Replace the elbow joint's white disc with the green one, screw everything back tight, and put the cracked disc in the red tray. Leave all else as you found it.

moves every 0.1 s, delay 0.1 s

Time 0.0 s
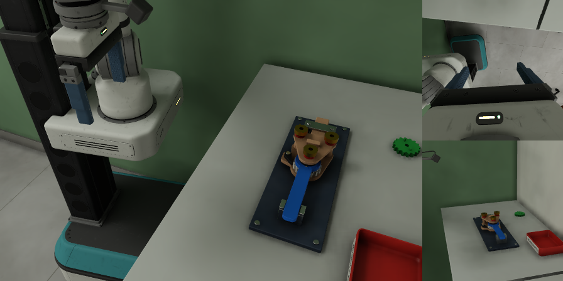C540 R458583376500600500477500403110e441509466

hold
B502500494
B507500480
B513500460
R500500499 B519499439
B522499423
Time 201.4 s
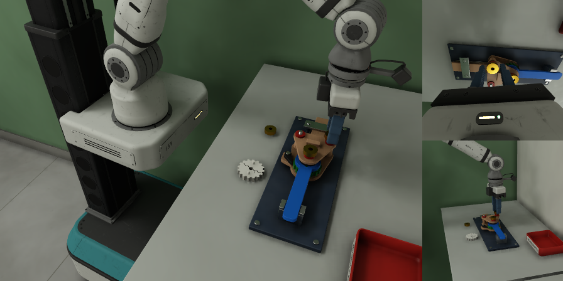C540 R561621395500600500497500400034e490518437

R500500500500436500500
R500500500500436500500
R499500500500435500500
R500500500500435500500
R500500500500436500500
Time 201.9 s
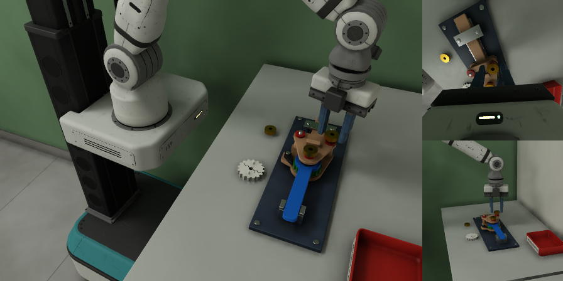C540 R561621395500600500583500444034e490518437

R500500500500436500500
R500500500500438500500
R500500500500453500500
R500500500500470500466
R500500500500486500500
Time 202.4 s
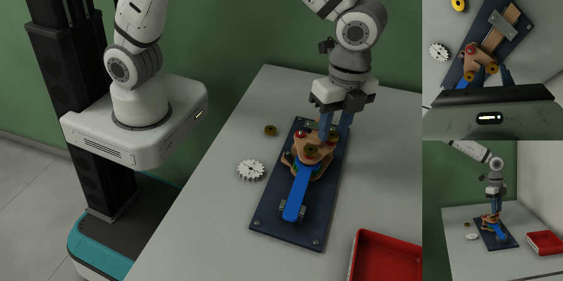C540 R561621395500600500592500539034e490518437

R500499500500495500500
hold
hold
hold
R500500500500504500500
R500500500500525500500
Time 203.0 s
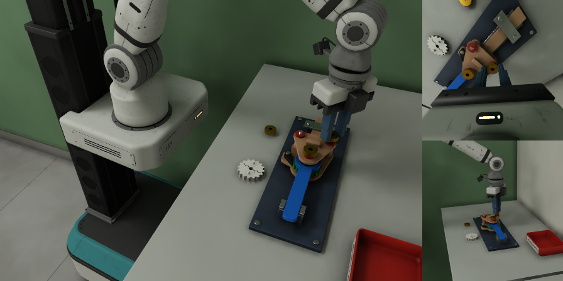C540 R561621395500600500590500543025e490518437

R500500500500548500500
R500500500500561500500
R500500500500564500500
R500500500500565500500
R500500500499565500500
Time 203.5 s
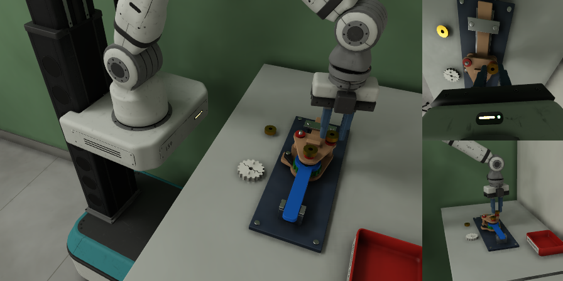C540 R561621395500600501595500469025e490518437

R500500500499564500500
R500500500500564500500
R500500500500565499500
R500500500500565499500
R500500500500564500500
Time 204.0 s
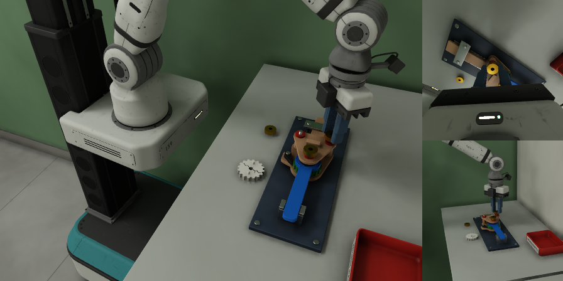C540 R561621395500600500503500400025e490518437

R500500500500564500500
R500500500499565500500
R500500500499565500500
R500500500500564500500
R500500500500564500500
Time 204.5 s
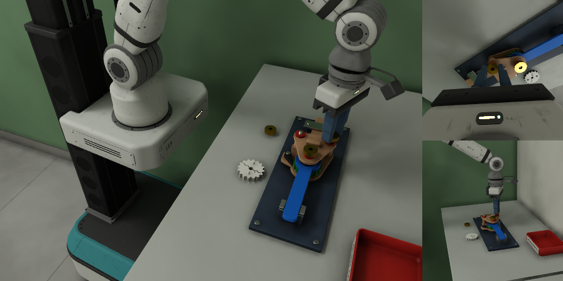C540 R561621395500600500417500444025e490518437

R500500500500565500500
R500500500500565500500
R500500500499565500500
R500500500499564500500
R500500500500564500500
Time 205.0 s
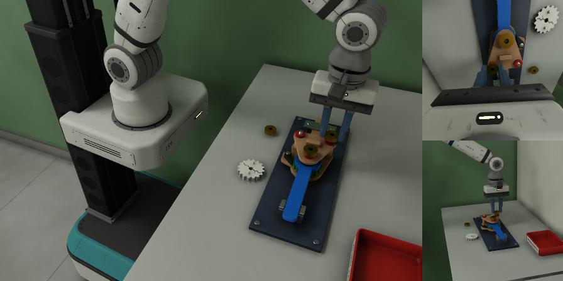C540 R561621395500600500413500550025e490518437

R500500500500564500500
R499500500500565500500
R499500500500562500500
R499500500500548500500
R499500500499530500500
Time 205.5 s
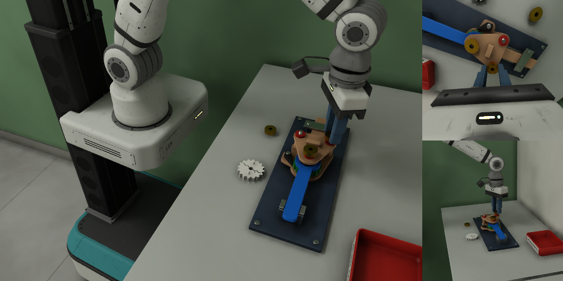C540 R561621395500600501506499600025e490518437

R499500500499514500500
hold
hold
R499500500500500500510
R499500500500500500509
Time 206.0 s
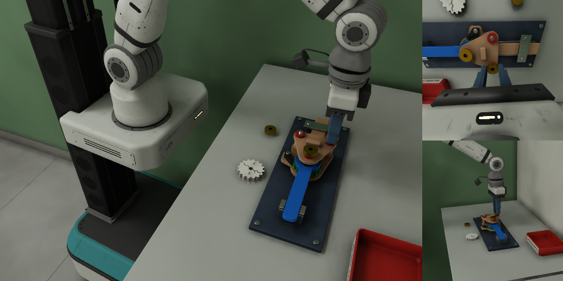C540 R561621395500600500533500594025e490518437

hold
R500499500
R501499500500495500500
R500499500500475500500
R500500500500452500500
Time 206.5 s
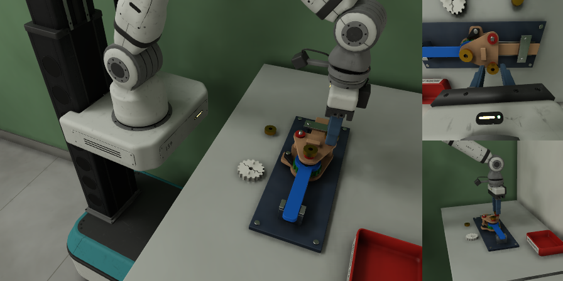C540 R561621395500600501529500596034e490518437

R500500500500439500500
R500500500500436500500
R500500500500435500500
R500500500500435500500
R500500500500436500500
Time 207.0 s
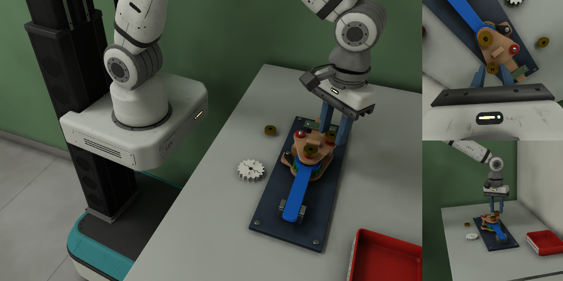C540 R561621395500600500439500579034e490518437

R500500500500436500500
R500499500500436500500
R500499500500435500500
R500500500500435500500
R499500500500436501500
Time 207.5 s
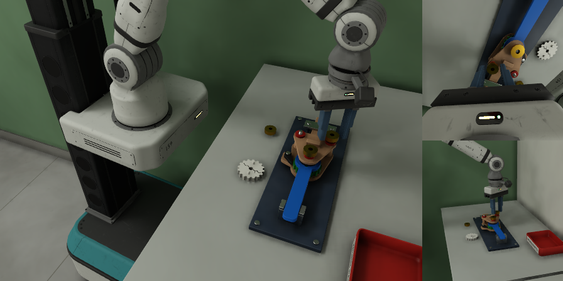C540 R561621395500600500405500469034e490518437

R500500500500436501500
R500499500500435500500
R500500500500435500500
R499500500500436500500
R500500500500436500500
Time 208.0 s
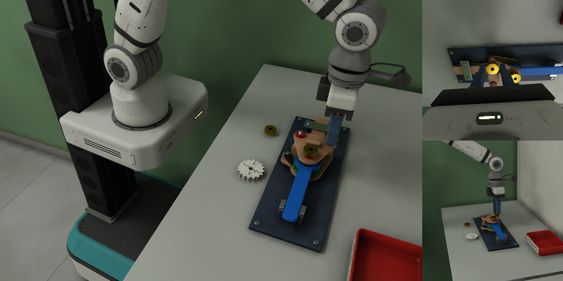C540 R561621395500600500475500403034e490518437

R500500500500436500500
R500499500500435500500
R500500500500435500500
R500500500500436500500
R500500500500436500500
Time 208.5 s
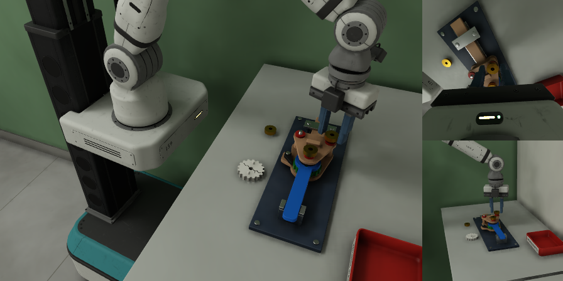C540 R561621395500600501583500444034e490518437

R500500500500436500500
R500500500500438500500
R500500500500453500500
R500499500499470500466
R500499500500486500500
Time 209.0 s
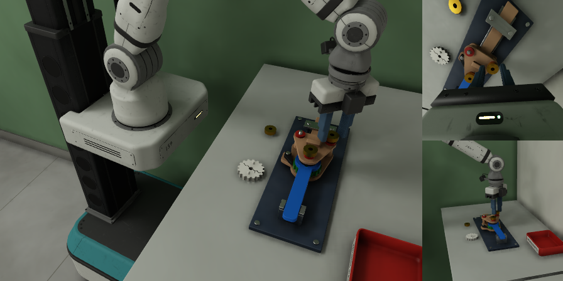C540 R561621395500600501595500532034e490518437

R499500500500495500500
R500500500
hold
hold
R500500500500504500500
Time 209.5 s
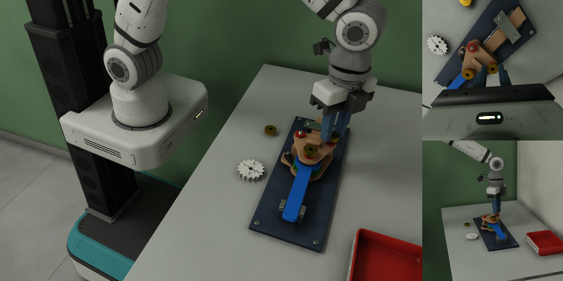C540 R561621395500600500590500544025e490518437

R500500500500525500500
R500500500500548500500
R500500500500561500500
R500500500500564500500
R500500500500565500500
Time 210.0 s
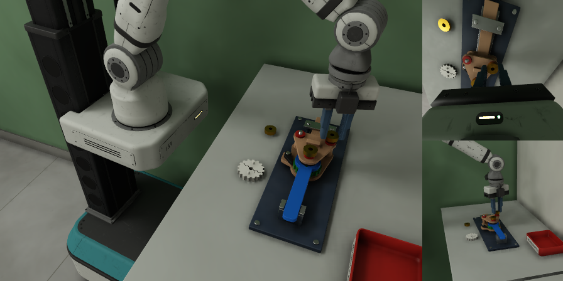C540 R561621395500600500598500480025e490518437

R500500500500565500500
R500500500500564500500
R500500500499564500500
R500500500499564500500
R500500500500565500500
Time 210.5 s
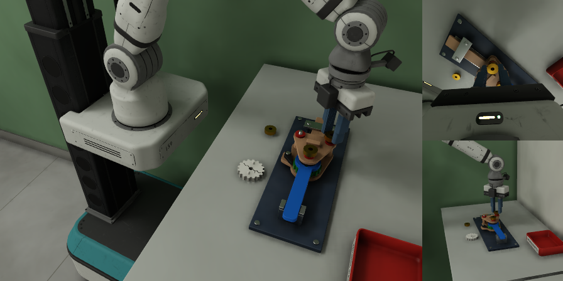C540 R561621395500600500514500401025e490518437

R500500500500565499500
R500500500499565500500
R500500500500564500500
R500500500500564500500
R500500500499564500500
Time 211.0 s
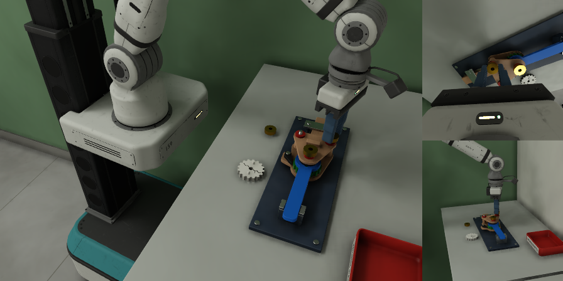C540 R561621395500600501417500444025e490518437

R500500500499565500500
R500500500500565500500
R500500500500565500500
R500500500500564500500
R500500500500564500500
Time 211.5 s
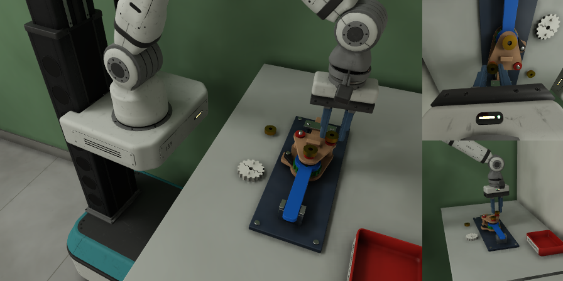C540 R561621395500600501408499540025e490518437

R500500500499565500500
R500500500499565500500
R499500500499565500500
R499500500500562499500
R499500500499547499500
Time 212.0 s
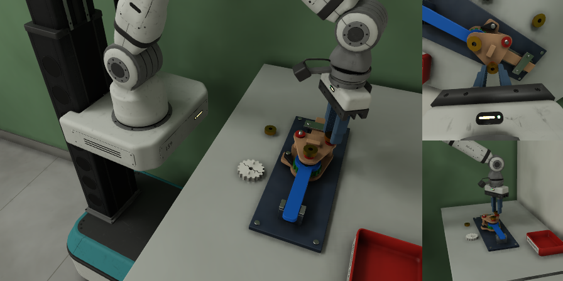C540 R561621395500600501506499600025e490518437

R499500500499530500500
R499500500500514500500
hold
hold
R499500500500500500510
R499500500500500500509
